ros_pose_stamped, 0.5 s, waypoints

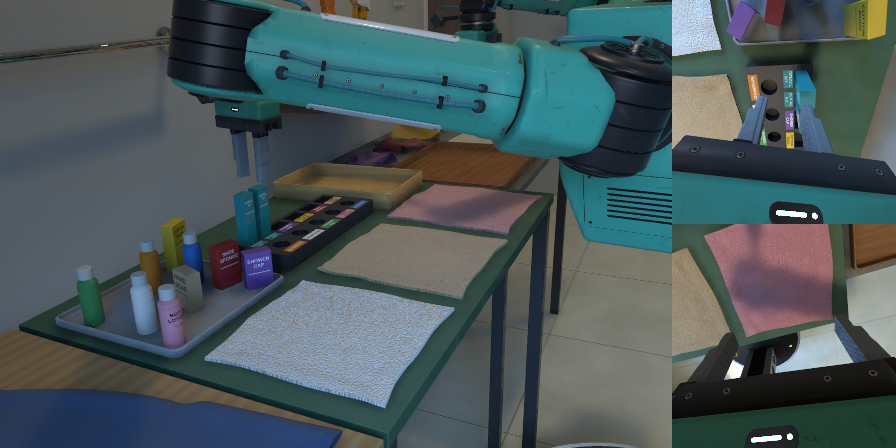R 431 -256 989, 0 0 -100, 0 -100 0, 110. L 635 193 917, 1 0 -100, 99 -12 1, 37. Base. Camera -68 942 1173, 55 -77 -33, -82 -57 -6
right_pose: {position: {x: 0.4307, y: -0.2562, z: 0.9888}, orientation: {x: -1.000, y: 0.000, z: 0.001, w: 0.001}}
right_gripper: {position: 0.1100}
left_pose: {position: {x: 0.6345, y: 0.1934, z: 0.9168}, orientation: {x: 0.748, y: 0.663, z: 0.005, w: 0.001}}
left_gripper: {position: 0.0374}
base: {forward: 0.0000, left: 0.0000, turn_left: 0.000}

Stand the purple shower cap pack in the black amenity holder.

right_pose: {position: {x: 0.4309, y: -0.2560, z: 0.9888}, orientation: {x: -1.000, y: 0.000, z: 0.001, w: -0.001}}
left_pose: {position: {x: 0.5777, y: 0.2666, z: 0.8965}, orientation: {x: 0.846, y: 0.534, z: 0.000, w: 0.000}}
base: {forward: 0.0003, left: -0.0007, turn_left: 0.000}
